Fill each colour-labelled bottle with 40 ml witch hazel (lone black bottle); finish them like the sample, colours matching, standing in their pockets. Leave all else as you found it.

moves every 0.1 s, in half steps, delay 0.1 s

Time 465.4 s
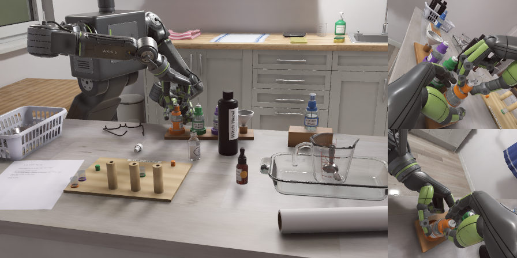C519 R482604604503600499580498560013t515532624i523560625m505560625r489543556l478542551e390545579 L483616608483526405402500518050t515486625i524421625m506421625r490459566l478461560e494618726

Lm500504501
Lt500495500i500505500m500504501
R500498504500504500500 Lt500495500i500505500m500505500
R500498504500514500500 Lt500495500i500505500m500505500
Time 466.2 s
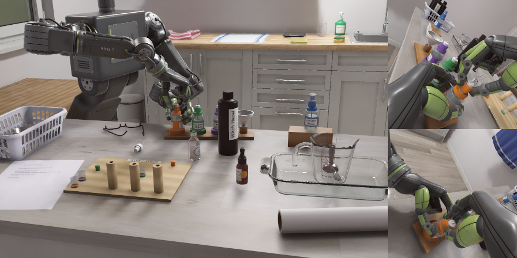C519 R482604604502600500589498546013t514532624i523560625m505560625r489543556l478542551e388542579 L483616608483526405402500518035t515479625i524429626m506428626r490459566l478461560e494618726

R500500504500564500500e498496500 Lt502476493i499512497m499511496
R500500502500570500500e508512497 Lr500500497l501500497
R500500502500574500500 Li498513497m499512496r500500497l501499497
R500498502498582500500
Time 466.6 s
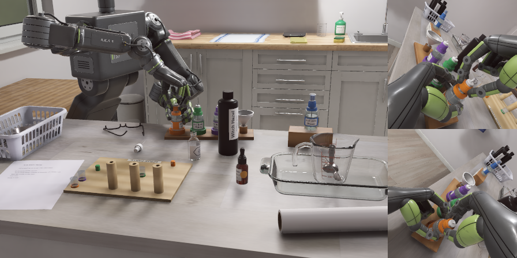C519 R482604604501600498600498494013t514532624i523560625m505560625r489543556l478542551e388540580 L483616608483526405402500518032t515476624i524429625m506429625r490459563l479461557e494618725

R502498502498592500500 Lr500500497l500500498
R502500504498600500500e589484515 Li499512497l500500498
R502500502500602500500 Lr500499497l500500498
R502498502500602500500e601488532
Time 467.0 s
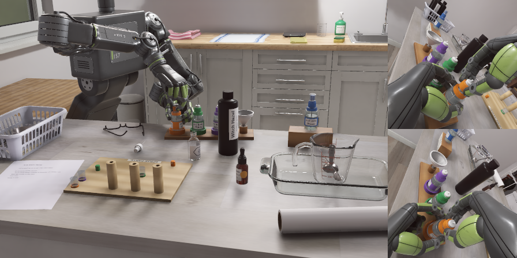C519 R482604605500600498575498434013t514532624i523560625m505560625r489543556l478542551e401538582 L483616608483526405402500518032t515476624i523429625m506429625r490460560l479460554e494618725

R502498500498600500500
R500500500498602502500e589502537 Lr500499498l500499499
R500500502500602502500e584490546
R500500502500602502500e575466555
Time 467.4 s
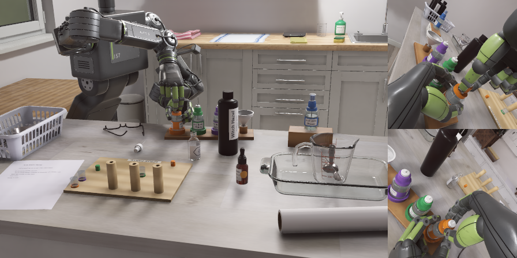C519 R483604604499600498519498402013t514532624i523560625m505560625r489543556l478542551e421537588 L483616607483526405402500518032t515476624i524429625m506429625r490459558l479460552e494618725

R500500500498602502500e566460558
R500500500498596500500e550478546 Lr499499499l500499499
R500498500500582500500e537486536
R498498500502558500500t505522492
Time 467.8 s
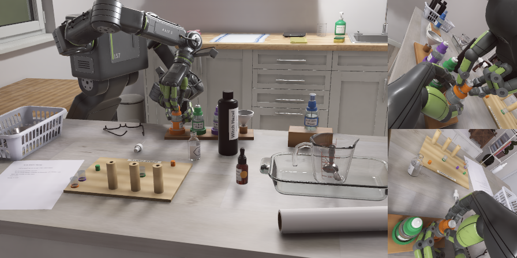C519 R483604605497600499440498420013t513532624i523560625m505560625r489543556l478542551e435530599 L483616608483526405402500518032t515476624i524429625m506429625r490458556l478459551e494618725

R498498500500528500500
R498500500500508500500
hold
hold
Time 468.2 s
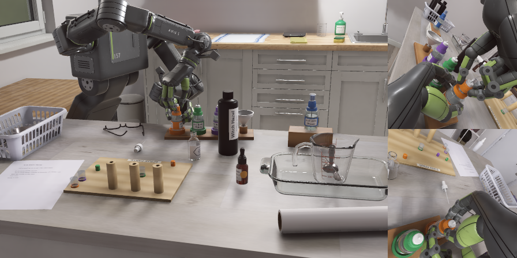C519 R483604604497600500421497439013t513532624i523560625m505560625r489543556l478542551e438530602 L483616608483526405402500518032t515476624i524429625m506429625r490457556l478458551e494618725

hold
hold
hold
hold
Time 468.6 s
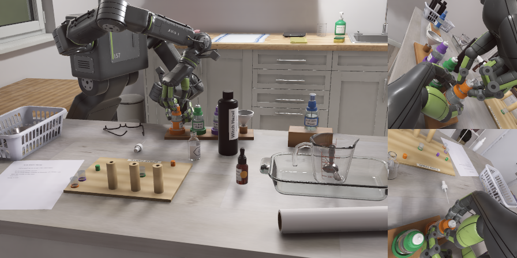C519 R483604604497600500421498439013t513532624i523560625m505560625r489543556l478542551e438530602 L483616608483526405402500518032t515476624i524429625m506429625r490457556l478458551e494618725

Rt503513496i499493498m500494498
Rt501502500i500499500m500499500
R500498502502496500500t500498500i500502500m500502500
R500498502502490500500t500497500i500504500m500504500
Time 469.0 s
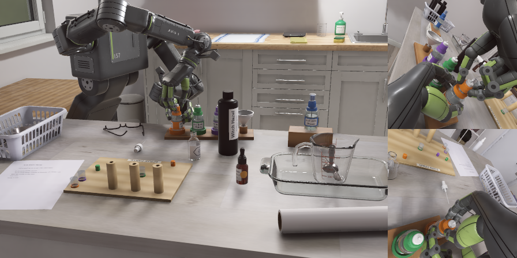C519 R483604604497600500421498439014t513531624i523560625m505560625r489543556l478542551e438530602 L483616608483526405402500518032t515476624i524429625m506429625r490457556l478458551e494618725

R500500502500466500500t501493500i500508500m500509500r500499501l500499501e490486499
R498500502500440498500t502491500i500509500m500511500r500499502l500499504
R496498502502420500500t502494500m501507500r500498506l500499503
R498496502502408500500t501498500r500499504l501498506e457474479
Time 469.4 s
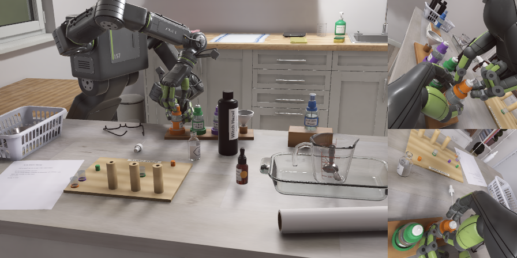C519 R483604604497600499439498421029t514524624i523568625m505569625r490542557l478541552e435528601 L483616608483526405402500518032t515477624i524429625m506429625r490457556l478458551e494618725

R498498502500402500500r501497504l501500503
R499498504500402500500r501498503l500501503
R499498504502402500500r500499503l501500502e429490464
R497498504502402500500r500500502l501499502e416508456
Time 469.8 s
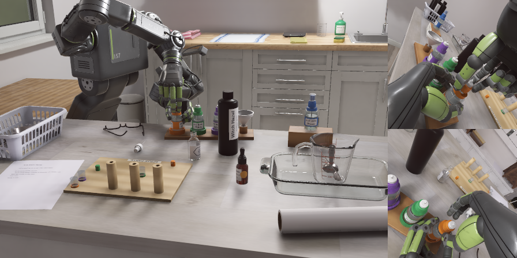C519 R483604604498600498497498400034t515522624i523571625m506572625r490540562l478540557e424523595 L483616608483526405402500518032t515476624i524429625m506429625r490457556l478458551e494618725

R497496504500402500500l500499501e407530449
R498498502500404500500r500501501l500499501
R498498502502404500500r500501501l500500501e402548460
R498498502502406500500
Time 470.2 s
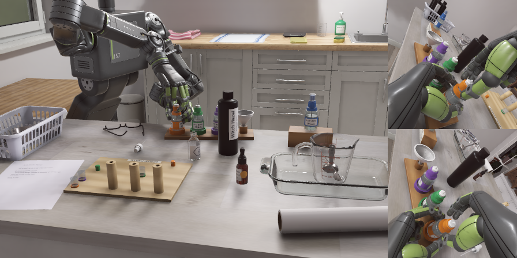C519 R482604605499600497566499425034t515522624i523571625m506572625r490539564l478539559e405527586 L483616608483526405402500518032t515476624i524429625m506429625r490457556l478458551e494618725

R498498500502416498500r500501501
R500496500502428498500
R500498500500434500500
R502498500500438500500 Lt501477494
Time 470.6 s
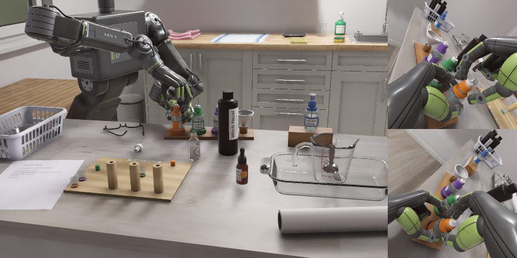C519 R482604605501600498599499488034t515522624i523571625m506572625r490540566l479539560e390534581 L483616608483526405402500518032t515476624i524429625m506429625r490457556l478458551e494618725

R502496500500438498500e489542489
R500496502500438498500e496564486
R496500500500436500500e507562489
R498498502500436500500
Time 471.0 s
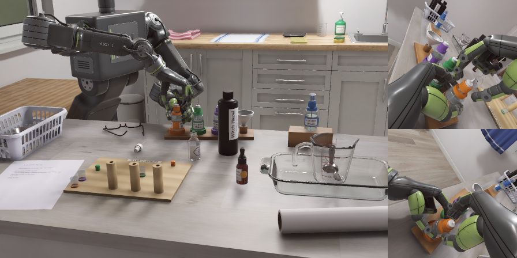C519 R482604604502600499594498534034t515522624i523571625m506572625r490540566l479539560e388541579 L483616608483526405402500518032t515477624i524429625m506429625r490457556l478458551e494618725

R500498504502456500500
hold
hold
hold
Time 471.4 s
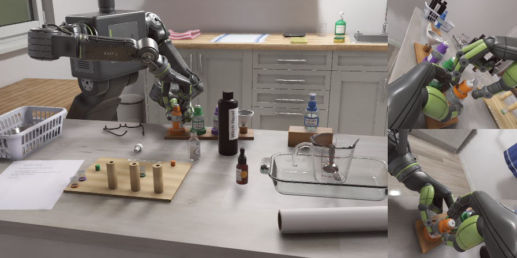C519 R482604604503600500579498561034t515522624i523571625m506572625r490540566l479539560e391547579 L483616608483526405402500518032t515477624i524429625m506429625r490457556l478458551e494618726

hold
hold
R498498500498500500500
R498500500
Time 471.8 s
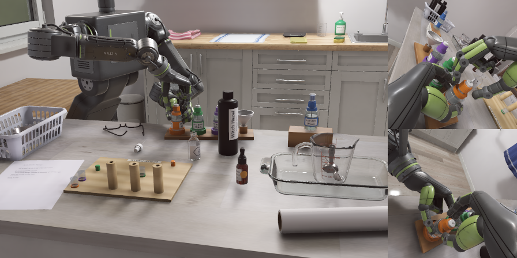C519 R482604604503600500579498561034t515522624i523571625m506572625r490540566l479539560e390547579 L483616608483526405402500518032t515477624i524429625m506429625r490457556l478458551e494618726

hold
hold
hold
hold
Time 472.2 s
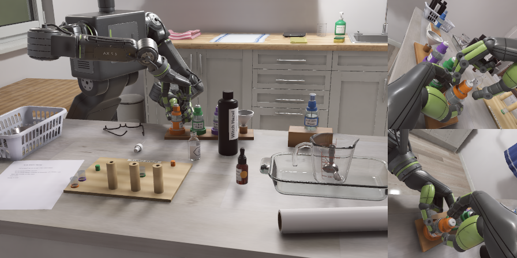C519 R482604604502600500579498561034t515522624i523571625m506572625r490540566l479539560e390547579 L483616608483526405402500518032t515477624i524429625m506429625r490457556l478458551e494618726

hold
hold
hold
hold
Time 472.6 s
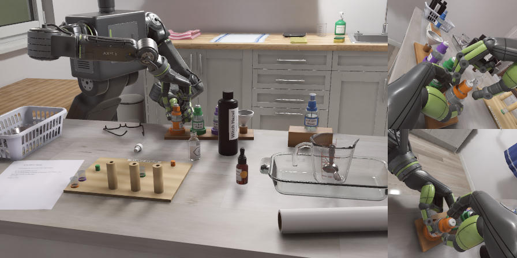C519 R482604604502600500579498561034t515522624i523571625m506572625r490540566l479539560e390547579 L483616608483526405402500518032t515477624i524429625m506429625r490457556l478458551e494618726

hold
hold
hold
hold
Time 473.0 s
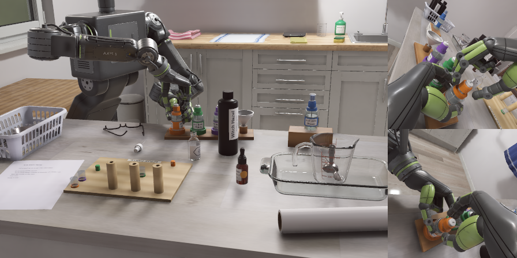C519 R482604604502600500579498561034t515522624i523571625m506572625r490540566l479539560e390547579 L483616608483526405402500518032t515477624i524429625m506429625r490457556l478458551e494618726

R501496506500500502500t500502500i500498500m500497500
R501498506501500506500t500505500i500496500m500495500
R499498506500502504500i500496500m500495500
R499498504t500505500i500495500m500495500
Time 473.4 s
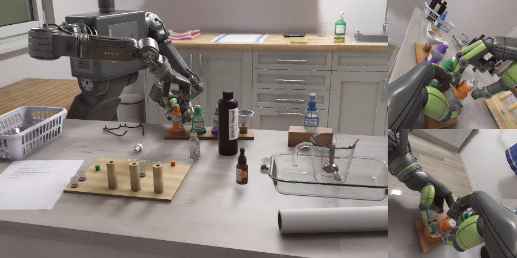C519 R482604604500600500579500561030t515524624i523569625m506569625r490540566l479539560e391547579 L483616608483526405402500518032t515477624i524429625m506429625r490457556l478458551e494618726

Rt500504500i500495500m500495500
R500496502500504500500t500504500i500495500m500495500
R500498502500512500500t500504500i500495500m500495500
R500498502500524500500t500504500i500495500m500494500
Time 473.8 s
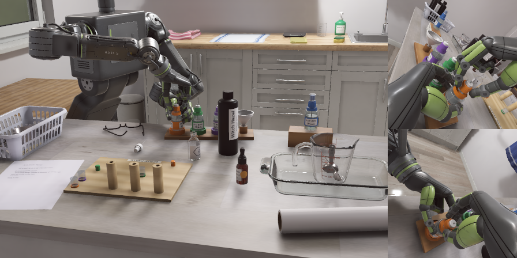C519 R482604605500600500580500559019t515529624i523563625m506563626r490540566l479539560e391547579 L483616608483526405402500518032t515477624i524429625m506429625r490457556l478458551e494618726

R498498502498546500500t500499500i500497500m500499500
R498500502498562500500t501508498i500497499m500496498r500500499l500500499
R499500504500568500500t502516495i499494498m499493496r500500497l500500497
R499498504500570500500t502521493i498492497m499490495l501500497
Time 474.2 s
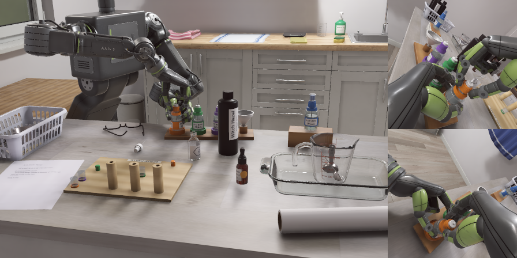C519 R482604604500600500593500538017t515529625i524561626m507562626r490540566l479539560e388544579 L483616608483526405402500518032t515477624i524429625m506429625r490457556l478458551e494618725

R499498504500570500500r500500497e506504499
R500498504500574500500i498490496m500489495r500500497l501501497
R502498502500580500500t502519494
R502496504498588500500r500500497
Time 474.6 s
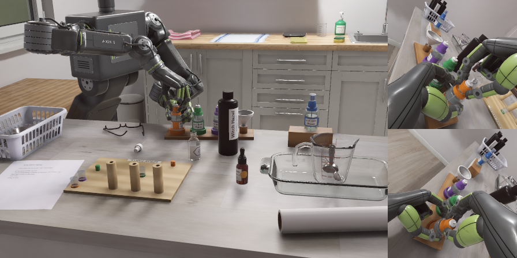C519 R482605605500600501598500479013t515532624i523561625m506561625r490540562l479540556e389543579 L483616608483526405402500518032t514477624i524430625m506429625r490457556l478458551e494618726

R502496504498598500500r500500497l500500498e584486514
R502498504500606500500
R502496502498610500500r500501497l500500498e607486531
R500496502498612502500
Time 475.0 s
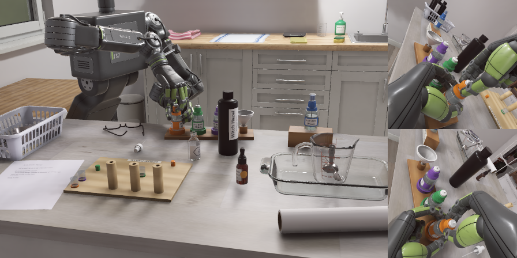C519 R482605605501600501560500420014t515532624i524560625m507561625r491540559l479540553e405541582 L483616608483526405402500518032t514477624i524430625m506429625r490457556l478458551e494618726

R500498502498612502500e596484545
R498498502500612502500m499490496r499501499l500501499e587458556 Lt503477493i498512497m500511496
R498498502498612502500e576452559
R498498500498606500500e564458559
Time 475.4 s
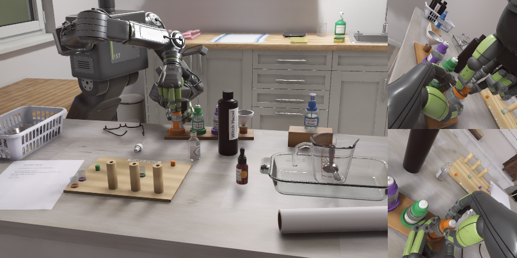C519 R482605605500600500491500400014t515531624i524560625m507561625r491541557l479540552e426536591 L483616608483526405402500518032t515477624i524430625m506429625r490457556l478458551e494618725

R500496500498590500500r500502499l500501499
R500496500500568500500e529496525
R498498500500536500500
hold
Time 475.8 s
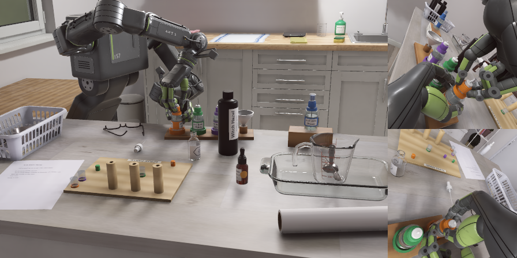C519 R483605605500600500424500435013t515531624i523560625m506561625r490543556l478542551e436531600 L483616608483526405402500518032t515477624i523429625m506430625r490457556l478458551e494618725

hold
hold
hold
hold
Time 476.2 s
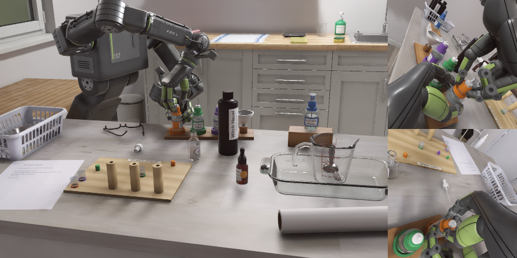C519 R482605605500600500421500439013t515531624i523560625m506561625r490543556l478542551e436531601 L483616608483526405402500518032t515477624i523429625m506430625r490457556l478458551e494618725

hold
Rt502517495i499492498m500491497
R498498502500498500500t501507498i500497499m500496499
R498498502500496500500t500499500i500501500m500501500
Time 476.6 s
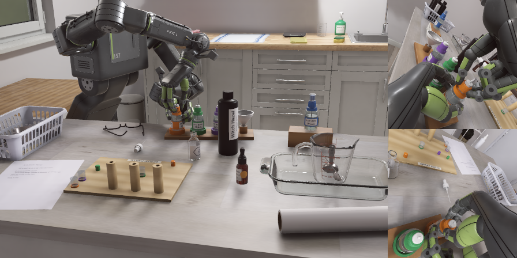C519 R483605605500600500421500439014t515531624i524560625m506561625r490543556l478542551e436531600 L483616608483526405402500518032t515477624i523429625m506430625r490457556l478458551e494618725

R498498502500492500500t500497500i500503500m500503500 Lt501477494
R500498502500468500500t500496500i499505500m500505500
R500498502500438500500t500491500i500510500m500511500r500498504l500498503
R498496502500418500500t500493500i500508500m500508500r500499503l500499503e468474488
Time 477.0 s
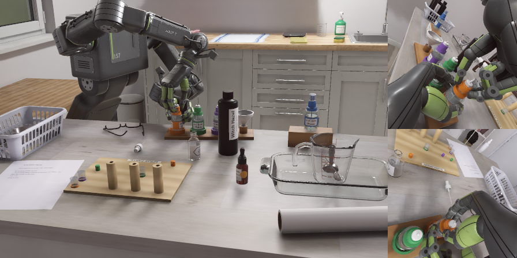C519 R483605605500600500428500430020t515528624i524563625m506564626r490543556l478542551e435530600 L483616608483526405402500518032t515477624i523429625m506430625r490457556l478458551e494618725

R496496502500410500500t500496500r500498507l501498506
R496498502500406500500r500499504l500500503
R498498502502406500500r500500504l500500503e440486469
R498498502502406500500r500500502l500500502
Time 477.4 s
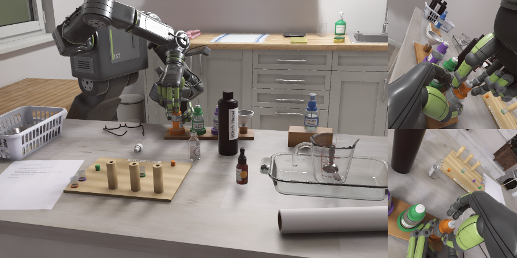C519 R482605605500600500487500401034t515522624i524571625m506572626r490541562l478540556e426525596 L483616608483526405402500518032t515477624i523430625m506430625r490457556l478458551e494618725

R498498502500404500500r500500502
R499498504500404500500r500500502
R499498504502406500500r500500502l501500501e408534457
R498498502502406500500r500499501
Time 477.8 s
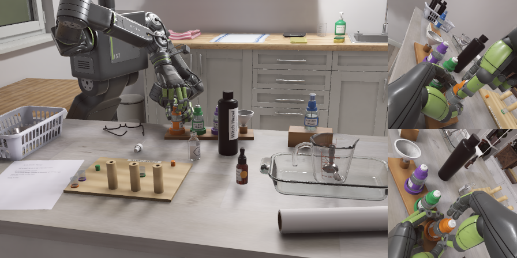C519 R482605605500600500555500417034t515522624i524571625m506572626r490541564l478540558e410526588 L483616608483526405402500518032t515477624i523430625m506430625r490457556l478458551e494618725

R498498500500408500500r500499501
R498498500500416498500l500499501e440512489
R500498502502426500500
R500498502502432500500
